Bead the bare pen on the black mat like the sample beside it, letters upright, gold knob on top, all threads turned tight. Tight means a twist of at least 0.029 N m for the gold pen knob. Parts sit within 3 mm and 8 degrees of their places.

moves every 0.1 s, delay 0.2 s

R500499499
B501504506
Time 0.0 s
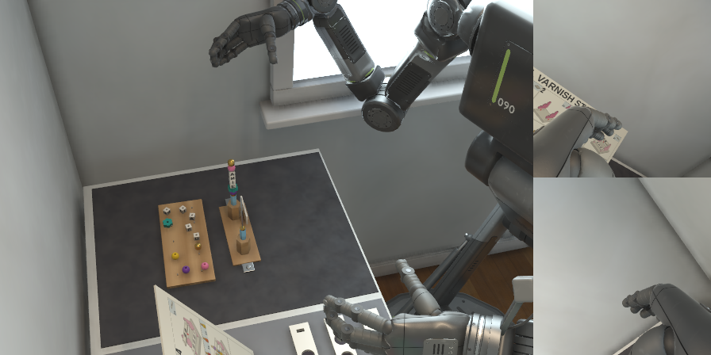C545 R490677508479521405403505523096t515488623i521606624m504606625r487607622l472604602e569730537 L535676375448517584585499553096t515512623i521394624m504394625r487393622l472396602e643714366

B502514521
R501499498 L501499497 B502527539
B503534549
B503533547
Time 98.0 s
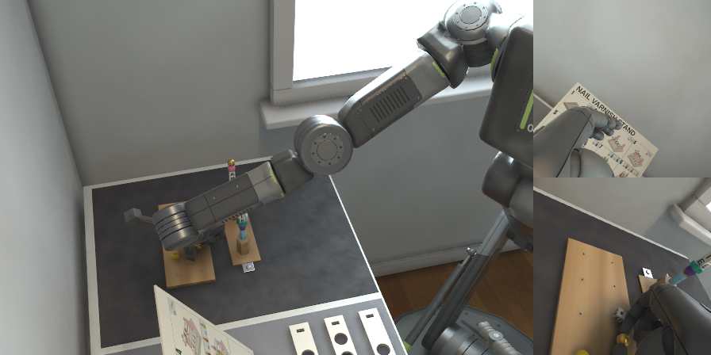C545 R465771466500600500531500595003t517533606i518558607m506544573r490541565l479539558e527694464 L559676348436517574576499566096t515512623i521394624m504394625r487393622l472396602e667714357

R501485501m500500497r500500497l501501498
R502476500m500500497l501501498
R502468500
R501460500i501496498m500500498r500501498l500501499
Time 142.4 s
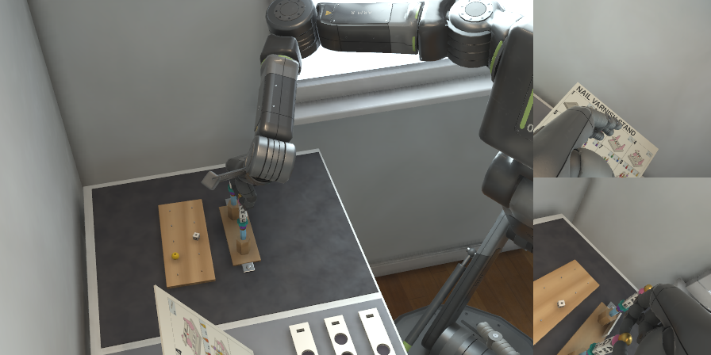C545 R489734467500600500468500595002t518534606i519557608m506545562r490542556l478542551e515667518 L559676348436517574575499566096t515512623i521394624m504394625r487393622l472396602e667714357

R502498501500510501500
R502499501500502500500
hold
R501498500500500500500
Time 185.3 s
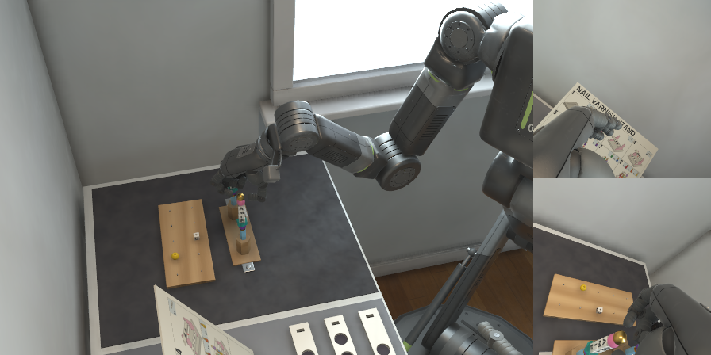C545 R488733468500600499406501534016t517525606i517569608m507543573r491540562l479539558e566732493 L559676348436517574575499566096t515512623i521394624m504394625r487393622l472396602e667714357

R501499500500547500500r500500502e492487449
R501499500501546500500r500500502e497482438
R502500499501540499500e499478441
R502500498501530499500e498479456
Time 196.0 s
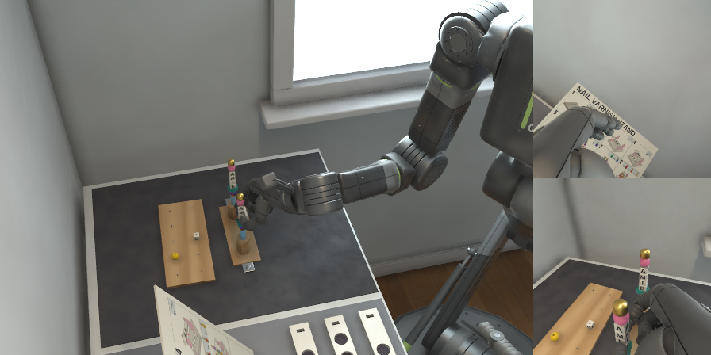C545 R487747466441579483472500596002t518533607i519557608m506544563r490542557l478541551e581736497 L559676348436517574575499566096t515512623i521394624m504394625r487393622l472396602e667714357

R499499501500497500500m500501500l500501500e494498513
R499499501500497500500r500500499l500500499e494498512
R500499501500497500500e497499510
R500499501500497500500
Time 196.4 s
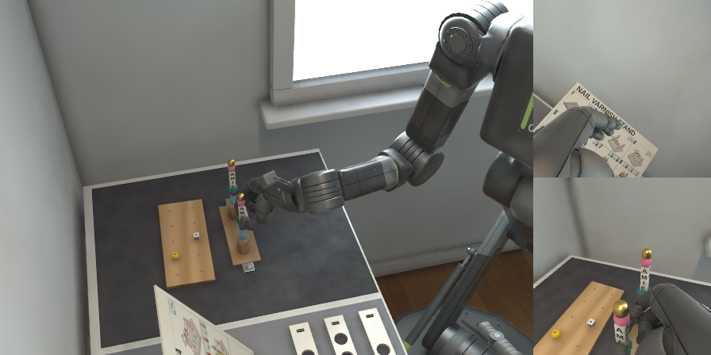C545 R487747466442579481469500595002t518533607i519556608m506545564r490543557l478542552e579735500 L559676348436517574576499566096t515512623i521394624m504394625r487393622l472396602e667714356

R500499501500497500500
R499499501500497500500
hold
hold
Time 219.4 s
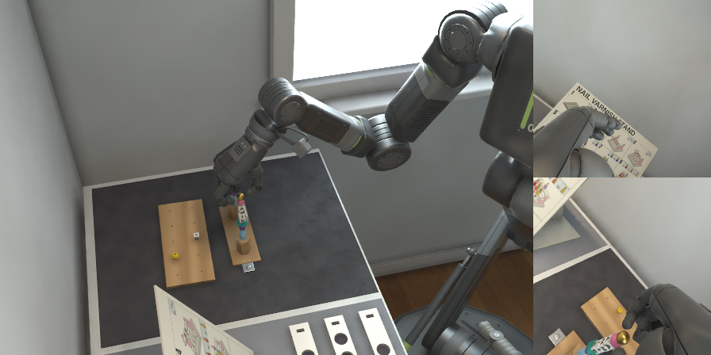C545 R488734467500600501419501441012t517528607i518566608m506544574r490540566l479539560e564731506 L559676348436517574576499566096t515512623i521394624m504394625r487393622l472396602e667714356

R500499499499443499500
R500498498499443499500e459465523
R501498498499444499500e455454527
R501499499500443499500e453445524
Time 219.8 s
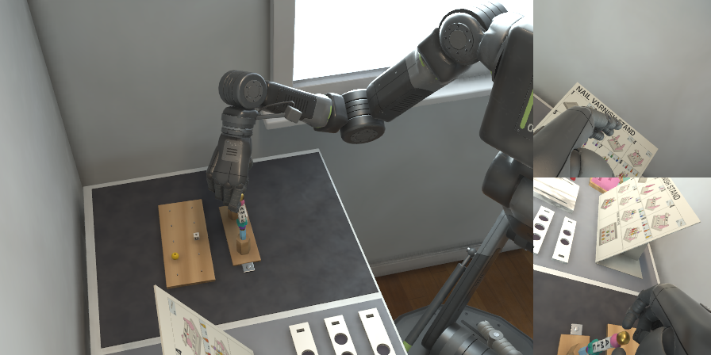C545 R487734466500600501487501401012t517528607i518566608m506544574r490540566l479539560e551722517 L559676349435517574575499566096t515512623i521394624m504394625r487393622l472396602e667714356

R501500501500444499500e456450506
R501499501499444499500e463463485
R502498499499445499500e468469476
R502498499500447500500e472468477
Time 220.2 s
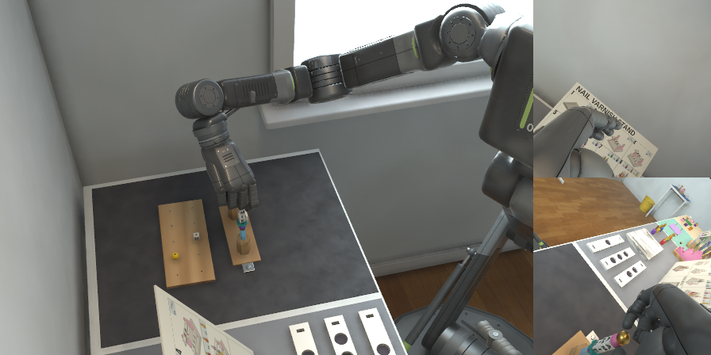C545 R488734466500600501563501423012t517528607i518566608m506544574r490540566l479539560e533702525 L559676349435518574575499566096t515512623i521394624m504394625r487393622l472396602e667714357

R502498501500453501500e477469482
R502498501500463500500e483472487
R502499501500478500500
R501499501500491500500e495492497
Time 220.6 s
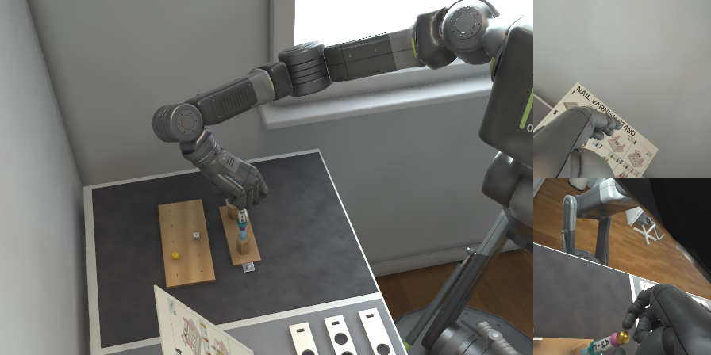C545 R488733466500600500599500483012t517528607i518566608m506544574r490540566l479539560e521689516 L559676348436517574575499566096t515512623i521394624m504394625r487393622l472396602e667713357

hold
R501499500
Rt500503500i500497500
Rt500505500i500495500
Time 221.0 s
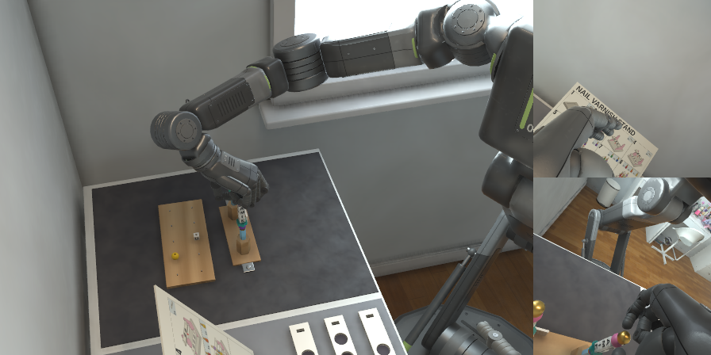C545 R488733466500600500600500496012t517528607i518566608m506544574r490540566l479539560e518685514 L559676349436517574576499566096t515512623i521394624m504394625r487393622l472396602e667714356

R502499500500501500500i500495500e499496502
Ri501495500e499494503
R501498501500501500500i501495500
R501499500500501500500t501502500i501494500
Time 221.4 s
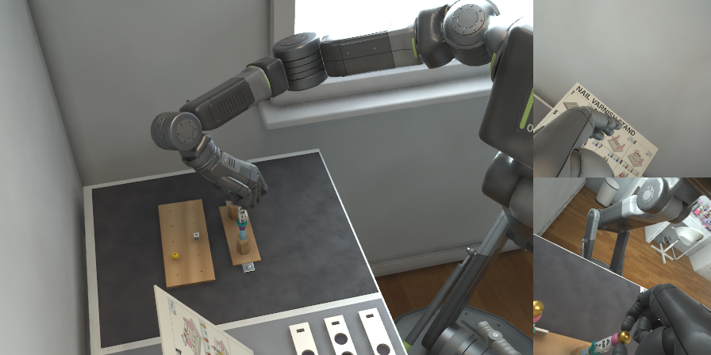C545 R488734466500600500600500495006t517532607i518561608m506544574r490540566l479539560e518684514 L559676348436517574575499566096t515512623i521394624m504394625r487393622l472396602e667714356

R501499500500503500500t501499499i500498499e499494504
R501499500500512500500t501504497i501495496m500500498r500500498l500500498e500491511
R500498501500524501500t501509495i502492494m500500497r500500497
R500499501500538500500t501511494i502490494m500500497r500500497l501500497
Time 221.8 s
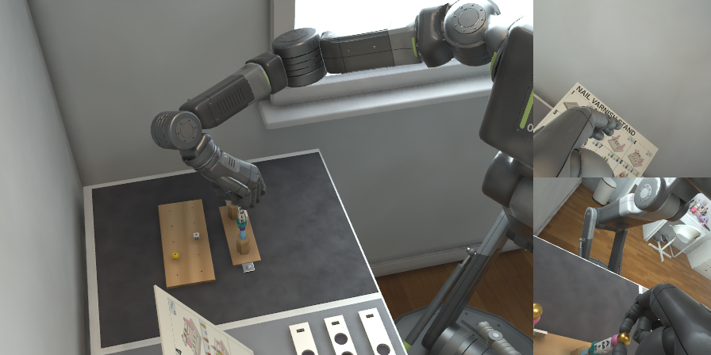C545 R488734466500600500600500492004t518532607i518558608m506544574r490540566l479539560e518682515 L559676348436517574575499566096t515512623i521394624m504394625r487393622l472396602e667714357

R500498501500550500500t501511495i502489495m500500497r500500497
R500498501500556500500i501489495m500500497r500500497l501501497
R500498501500557501500m500500497r500500497
R500498501499556501500m500500497r500500497l500500498
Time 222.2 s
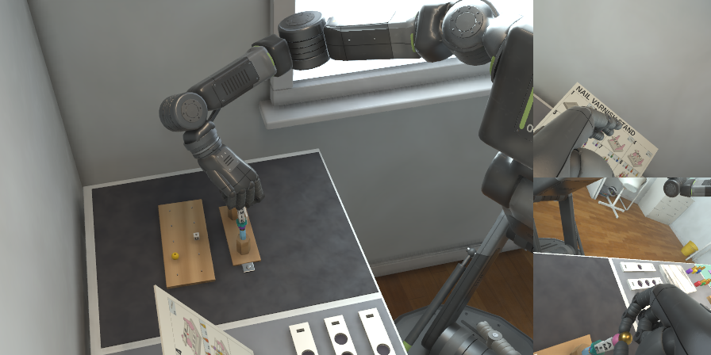C545 R488734466500600501579500438001t517535605i521557607m506544570r490540562l479539556e521680526 L559676349436517574576499566096t515512623i521394624m504394625r487393622l472396602e667714356

R498498502499556501500m500500497r500501497l500500498
R499498501499549500500
R499498502500542500500m500500497r500501498l500501498
R499499501500537501500
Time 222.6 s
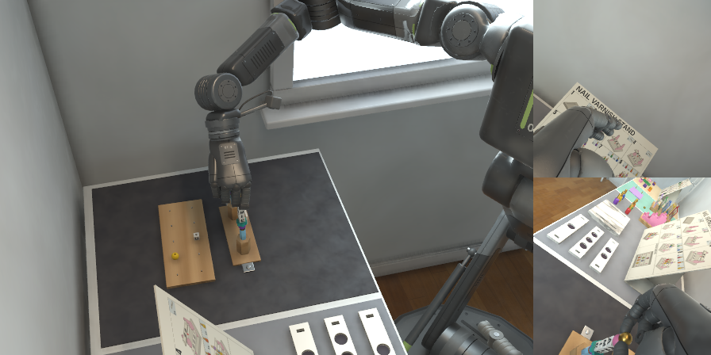C545 R488734467500600501512501401001t517535606i518557608m506544566r490541559l479540553e529668545 L559676349436517574576499566096t515512623i521394624m504394625r487393622l472396602e667714356

R500499501500534501500
R500499501499530501500m500501499r499501499l500501499
R501499501499528500500
R501499501500529500500
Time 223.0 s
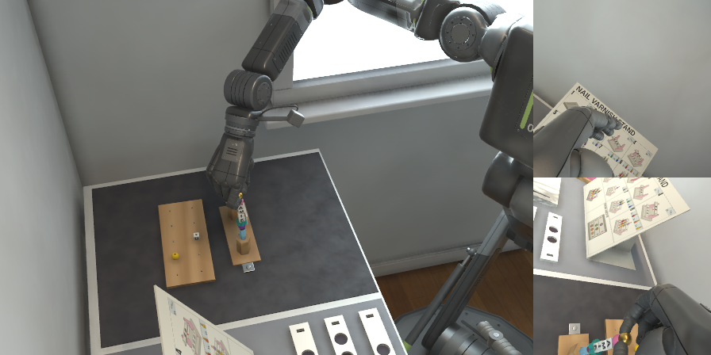C545 R487734467500600501461501408001t518534606i518557608m506544564r490541557l479541552e532656550 L559676349436517574575499566096t515512623i521394624m504394625r487393622l472396602e667714356

R501499501500531500500t501508496i502491495r500501499
R500499501500534500500t500505498i501494497m500500499
R500498501500535501500t500506497i501493496
R500498500500540501500t500503498i500495497
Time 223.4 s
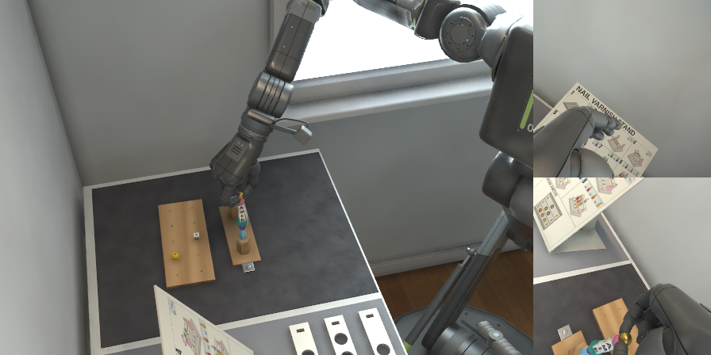C545 R488734467501600500427501432002t518534606i519557608m506545563r490542556l478542551e533654551 L559676349436517574576499566096t515512623i521394624m504394625r487393622l472396602e667714356

R500499501500548500500i501495497
R501499501500555500500t501504498
R502499501501557500500i501494497e486553465
R502499500501557500500t501506497i502493496
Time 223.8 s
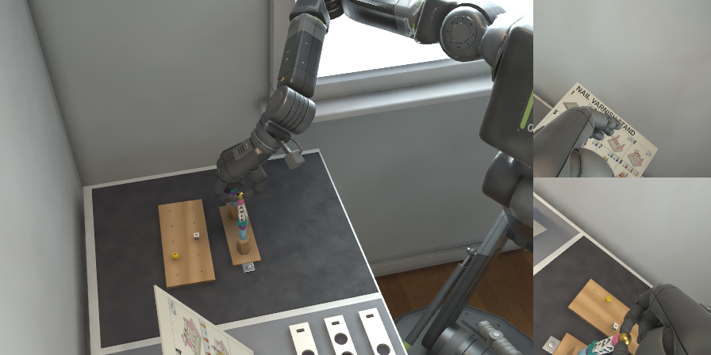C545 R488734467501600499401500487002t517534606i518558608m506545562r490543556l478542551e531664548 L559676349436517574575499566096t515512623i521394624m504394625r487393622l472396602e667714356

R502499500501557500500t501507497i502492496e487544452
R503499499501551499500t502509496i502491495e485523457
R503499499501540499500t502510495i501490495e480491467
R501499500501532500500t503510495e479472476
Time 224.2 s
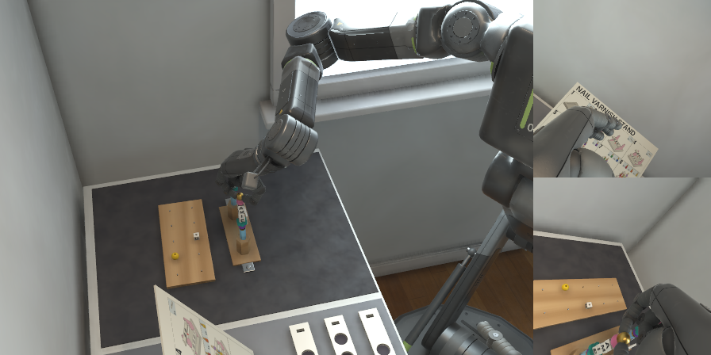C545 R488734467500600499422501562002t516534606i520557608m506545562r490543556l478542551e525684532 L559676348436517574575499566096t515512623i521394624m504394625r487393622l472396602e667713357

R501499502501529500500t504511494i501490494e482469481
R502499502501534500500e484471478
R502499501500545500500e485473473
R501498500500549500500e489480476
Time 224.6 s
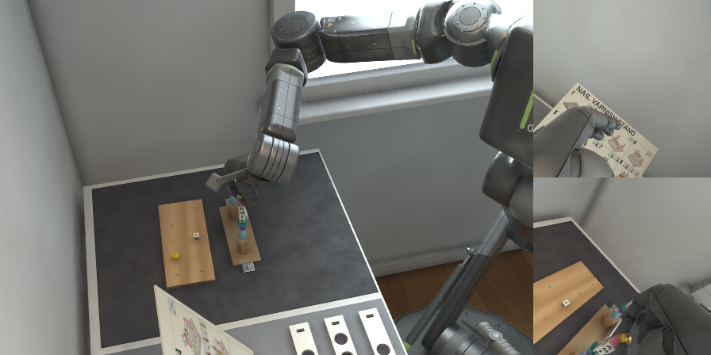C545 R489734467500600500459500591001t515534606i521556607m506545562r490543556l478542551e518677520 L559676348435517574575499566096t515512623i521394624m504394625r487393622l472396602e667714356

R500498500500536499500
R500499500499517499500
R502499501499505499500t501506497i499494498
Rt500506497
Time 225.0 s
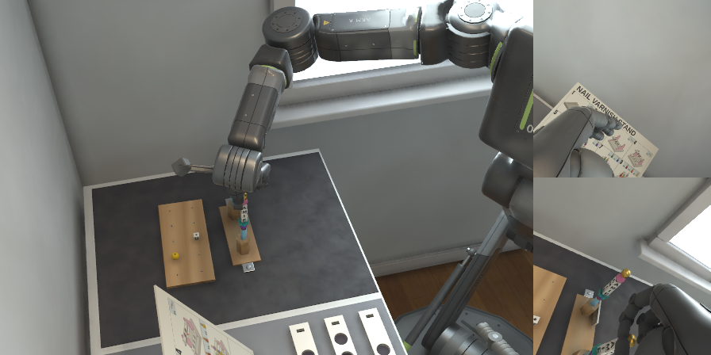C545 R488734467500600501513499599000t519539604i521550604m506545562r490543556l478542551e513669511 L559676348436517574575499566096t515512623i521394624m504394625r487393622l472396602e667714356

Ri500495498
Rt499498502i499503503m500499512r500498510l501497509
Rt499497502i499504503
Rt499494503i498509503
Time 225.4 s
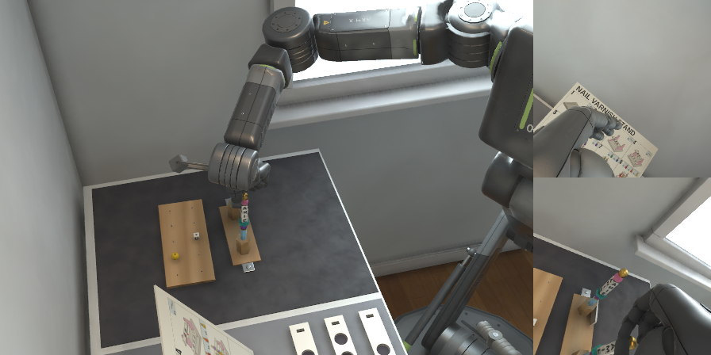C545 R488734467500600500516500599000t518539604i520550605m506544563r490542556l478541551e513670511 L559676349436517574575499566096t515512623i521394624m504394625r487393622l472396602e667714356

Rt499492501i498512501
Rt500492502i499511500
Rt499493501
Rt500497500
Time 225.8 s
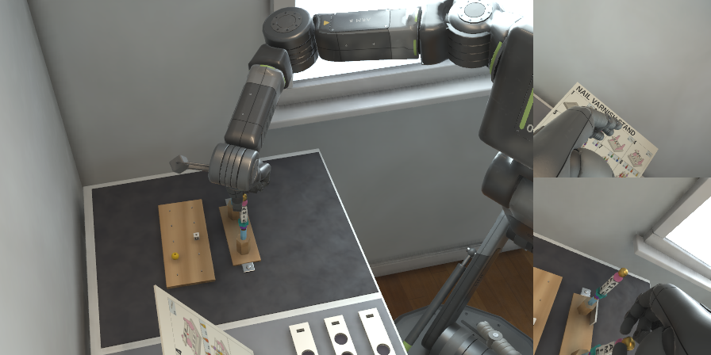C545 R489734467501600500515500599006t518531607i518561608m507544574r490541566l479539560e513670511 L559676348436517574576499566096t515512623i521394624m504394625r487393622l472396602e667714356

hold
Rt500501499
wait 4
R501498499
hold
hold
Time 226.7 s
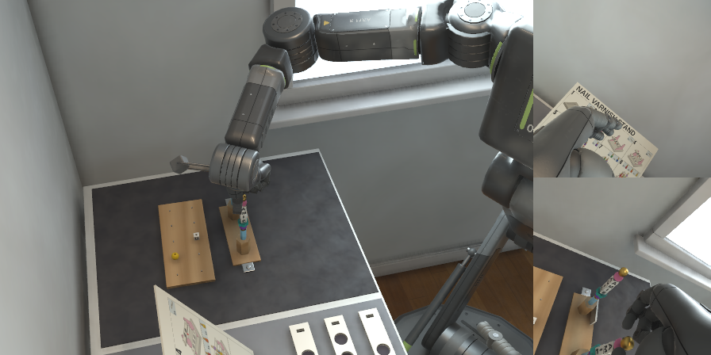C545 R489734467501600500515500599012t517528607i518566608m507544574r490541566l479539560e513670511 L559676348436517574575499566096t515512623i521394624m504394625r487393622l472396602e667714356

hold
R503499500500499500500
R505498499500497500500e499494500
R506498499500488501500e499488504
R504498500500476501500e500488508
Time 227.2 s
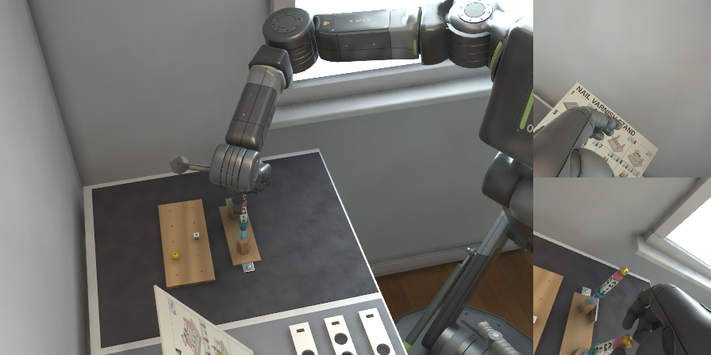C545 R489734467501600500514500599012t517528607i518566608m507544574r490541566l479539560e513670510 L559676348436517574576499566096t515512623i521394624m504394625r487393622l472396602e667714356

R502499502500463500500e502490514
R501499502500455500500
R500499501500451500500
R500499501500449500500
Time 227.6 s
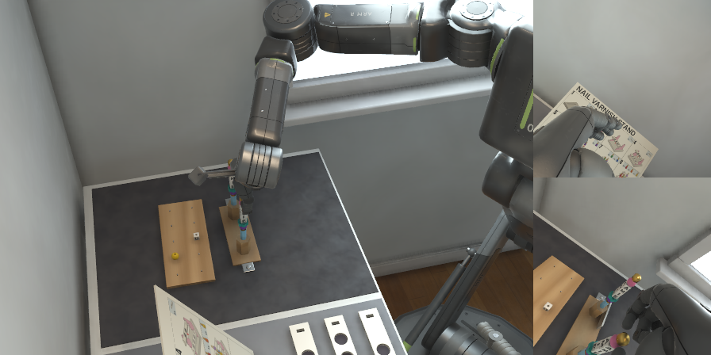C545 R490734467500600500474500597012t517528607i518566608m507544574r490541566l479539560e513665513 L559676348436517574576499566096t515512623i521394624m504394625r487393622l472396602e667713357

R500499501500448500500
R500498501500449500500
R500499501500449500500
R500499500499450500500
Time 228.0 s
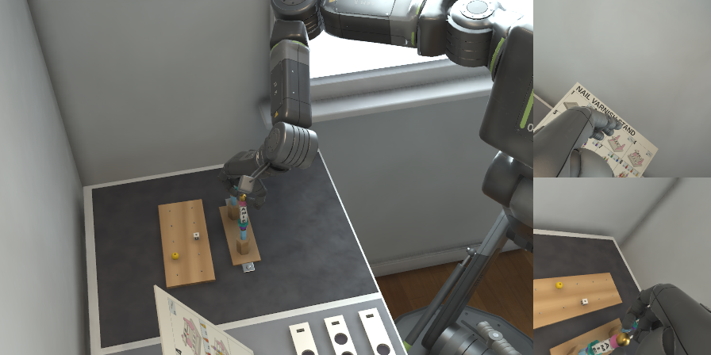C545 R489734467500600500416500555012t517528607i518566608m507544574r490541566l479539560e517663526 L559676348436517574576499566096t515512623i521394624m504394625r487393622l472396602e667713357

R500499500499450500500
R500498500500450500500
R500499500500453500500
R499499499499457500500
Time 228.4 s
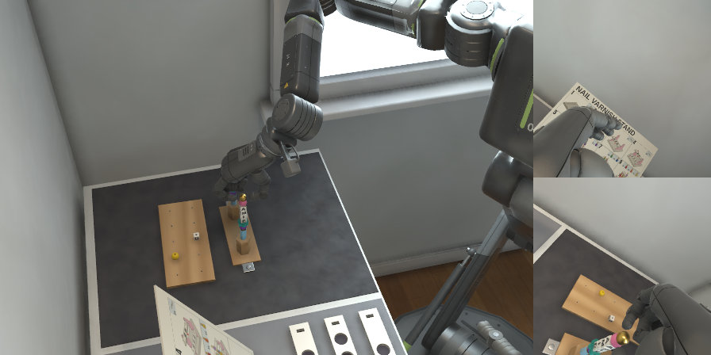C545 R489734467500600501401500485012t517528607i518566608m507544574r490541566l479539560e526659542 L559676349436517574576499566096t515512623i521394624m504394625r487393622l472396602e667713357

R499499499499461500500
R499498499499466500500
R499498499499476500500
R499499499499488500500
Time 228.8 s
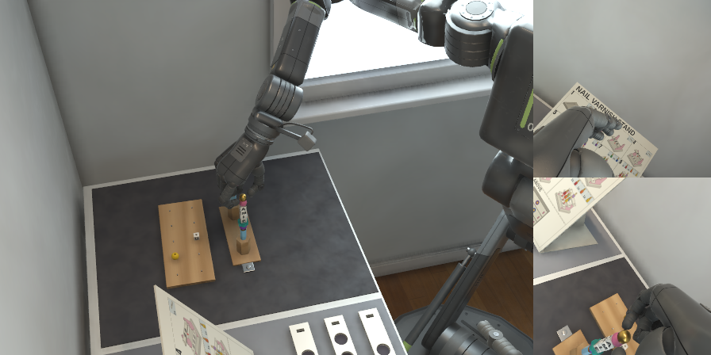C545 R489734467500600501427500431012t517528607i518566608m507544574r490541566l479539560e533656551 L559676349436517574576499566096t515512623i521394624m504394625r487393622l472396602e667713357

hold
hold
hold
hold
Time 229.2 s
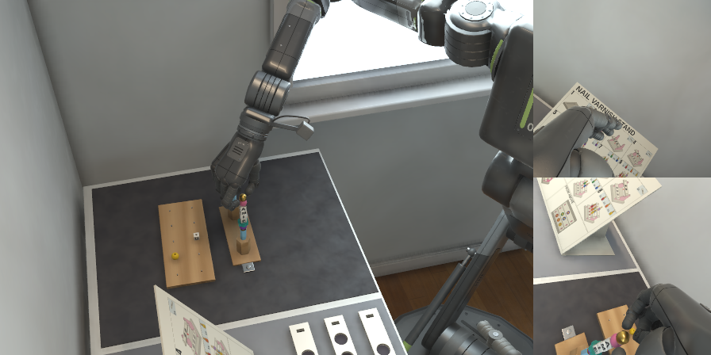C545 R489734467500600500439500421012t517528607i518566608m507544574r490541566l479539560e534656552 L559676349436517574576499566096t515512623i521394624m504394625r487393622l472396602e667713357

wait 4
Re501503500
hold
hold
hold
Re499499499
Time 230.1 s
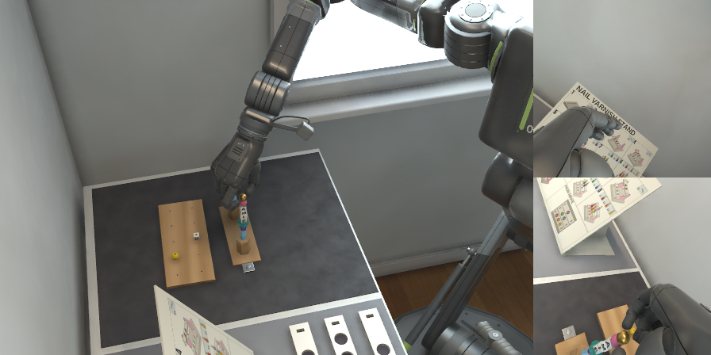C545 R489734466500600500439500421012t517528607i518566608m507544574r490541566l479539560e534657552 L559676349436517574576499566096t515512623i521394624m504394625r487393622l472396602e667714356

R501499500e499499499
Re500500499
Rt500505500i500495500e500501500
R501499500500501500500e500500500
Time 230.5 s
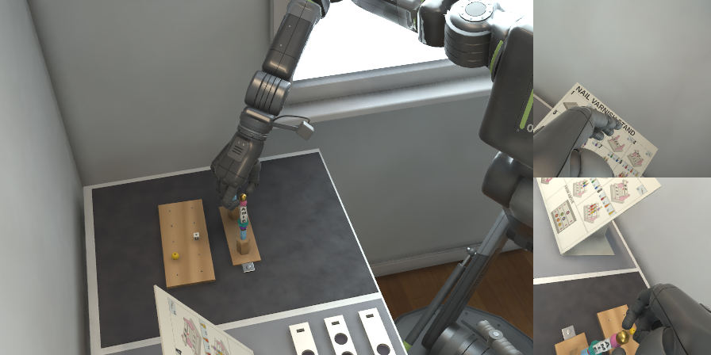C545 R489734467500600500439500421012t517528607i518566608m507544574r490541566l479539560e534656552 L559676349436517574575499566096t515512623i521394624m504394625r487393622l472396602e667714356

Ri500495500e500500500
R501499500501501500500t500502500i500495500e500500500
R501499500501501500500i501495500e500500500
R501498499500501500500t500502500i500500499e500500500
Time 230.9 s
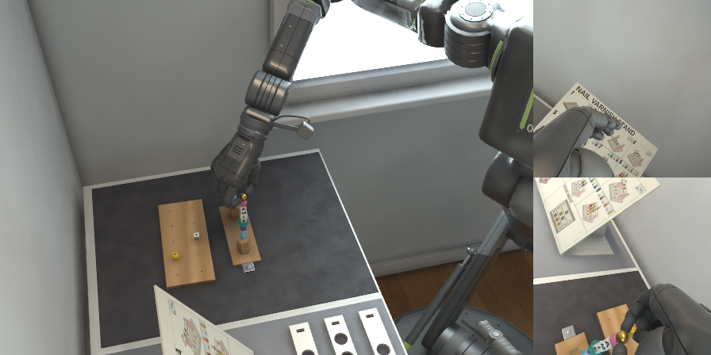C545 R489734467500600500438500421005t517533607i518561608m507544574r490541566l479539560e534656552 L559676349436517574575499566096t515512623i521394624m504394625r487393622l472396602e667714356

R502499499500507500500t501502498i501496498m500500499l500500499e500500500
R502499500500517500500t501506496i501492495m500500497r500500497l500500497e498500498
R502499500500527500500t501509494i502488493l501500497
R502498500500535501500i502490494m500500497r500500497l501501497
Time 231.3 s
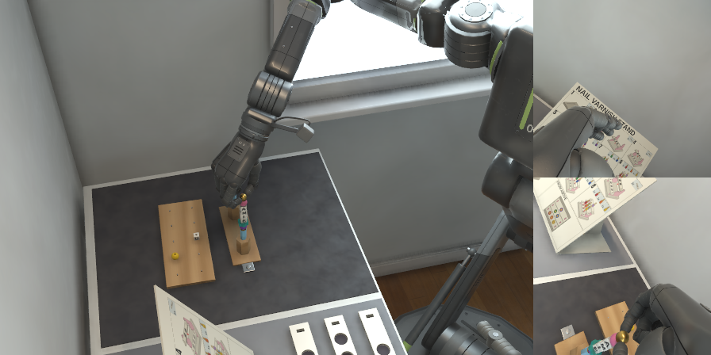C545 R489734467500600500433501426003t517533606i518559608m507544573r490541566l479539559e534656552 L559676349436517574576499566096t515512623i521394624m504394625r487393622l472396602e667714356

R502498500500540501500t502511495i502489495m500500497r500500497l501501497e486504486
R502498500500545500500m500500497e479503477
R501498500500549500500m500500497r500500497l500500498e467475457 Le500499500
R502498500501552500500m500500497l500500498
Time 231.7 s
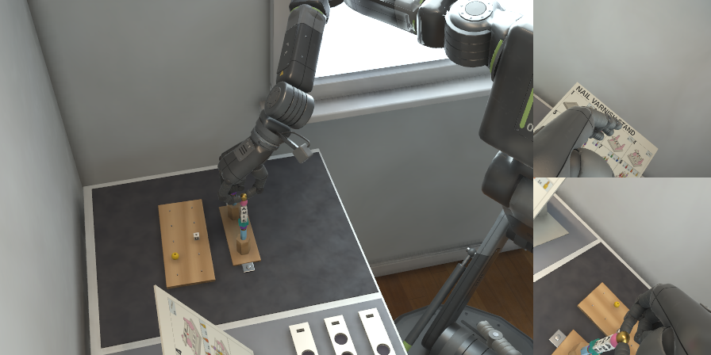C545 R489734467500600500405500468001t515534605i519557607m507544569r490541561l479540555e531657548 L559676349436517574575499566096t515512623i521394624m504394625r487393622l472396602e667713357

R501496503502559501500t503510496i502489495m500500497r500501497l500501498e463465435
R500496503503564502500
R501497500503557501500m500500497r500501498l500501498
R503498497501552499500t502509495i502491495m500501498r500501498e486499457
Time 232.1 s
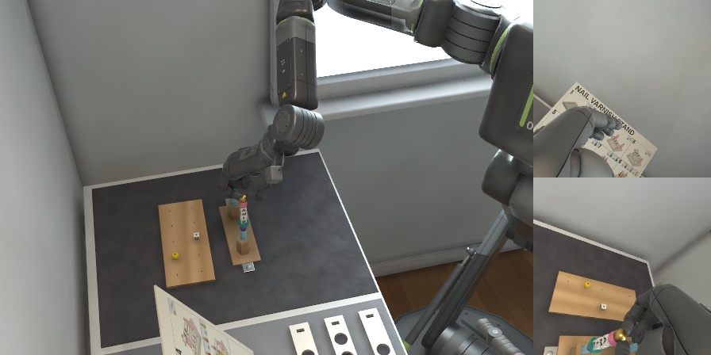C545 R490734468501600499407501538000t517537605i519554607m507544565r490541558l479540553e519651532 L559676349436518574576499566096t515512623i521394624m504394625r487393622l472396602e667713357

R502498497501552500500
R501498496501552500500i502491495m500501499r499501499l500501499
R500498496500549499500t503508496e494504474
R499498497500534499500t503508496i502491495
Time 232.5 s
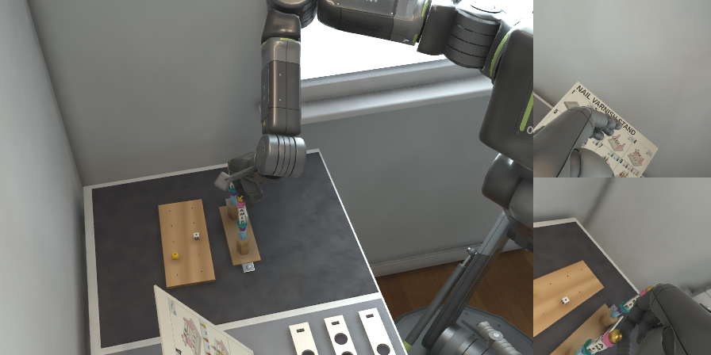C545 R491734468499600500457500590000t516540604i519551606m507545563r490542556l478541551e513649513 L559676349436517574576499566096t515512623i521394624m504394625r487393622l472396602e667714356

R498498497500518499500t503509496
R499499498500509499500i502490495
R499499498499507500500i502490494
R501502495499506499500t503509495e500490487
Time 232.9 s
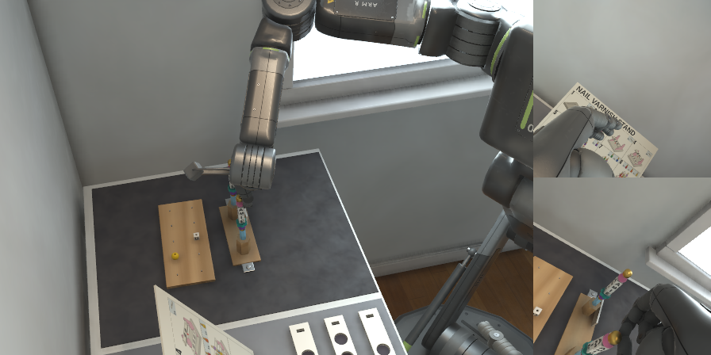C545 R491734467500600500498500600000t515541604i519551607m507545562r489543556l478542551e511650506 L559676349436517574575499566096t515512623i521394624m504394625r487393622l472396602e667714356

R502503494499505498500t503510495i502489493e500469472
R498498499500507499500e503457466
R495495502500508500500i502490494e504470479
R495496501500507500500t503510494i502490493e502489490
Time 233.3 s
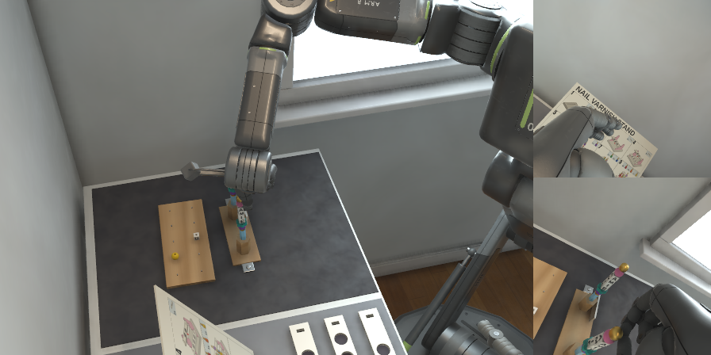C545 R492735466501600500506500600000t516541605i520550607m507545562r489543556l478542551e511645501 L559676349435517574575499566096t515512623i521394624m504394625r487393622l472396602e667713356

R496497500499504499500t504511494i502489492
hold
hold
hold
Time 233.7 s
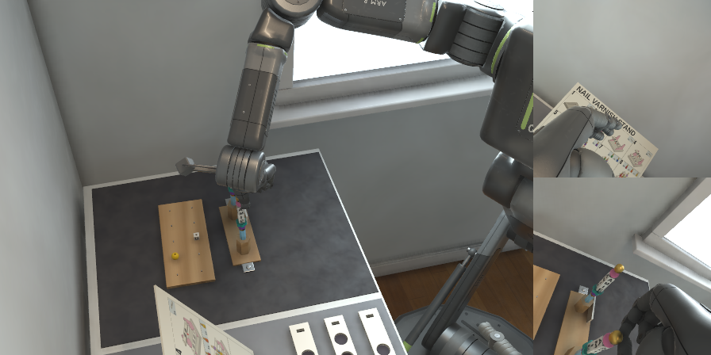C545 R491734467501600500514500599000t515542606i519550608m507545562r489543556l478542551e512638495 L559676348435517574575499566096t515512623i521394624m504394625r487393622l472396602e667714356

R500499500500500500500
Ri502488492
hold
hold
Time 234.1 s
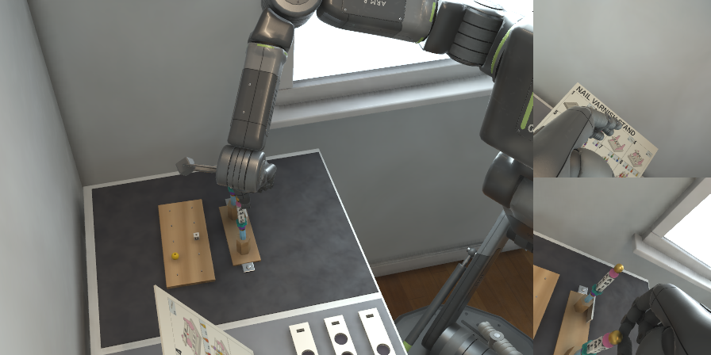C545 R491734467501600501514499599000t515542606i520550608m507545562r489543556l478542551e512638495 L559676348436517574575499566096t515512623i521394624m504394625r487393622l472396602e667714356

R501499501500500500500
hold
R500499500
Ri502489492
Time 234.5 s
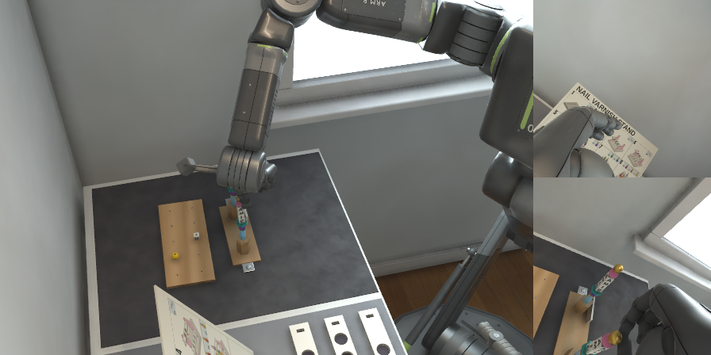C545 R491734467500600501514499599000t515541606i520550608m507545562r489543556l478542551e512638495 L559676348436517574575499566096t515512623i521394624m504394625r487393622l472396602e667714356

R501499501500500500500t504510493i503490492
hold
Rt504509493
Ri503491493
Rt504509494
